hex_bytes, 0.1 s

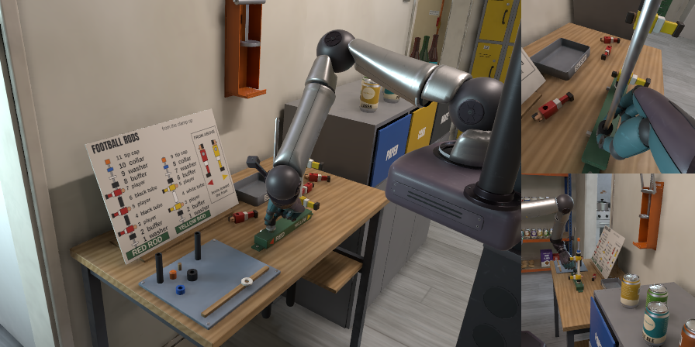R 54 594 1045, -34 90 27, 62 0 79, 8, tips 14 31 124, 15 64 125, 7 45 62, -10 43 56, -22 42 51. Base. Camera 652, 2 41 91, 100 -4 0

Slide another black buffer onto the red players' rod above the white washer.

7F97FD806800800800FFF800800800800800800800800800800800800800800800800800800
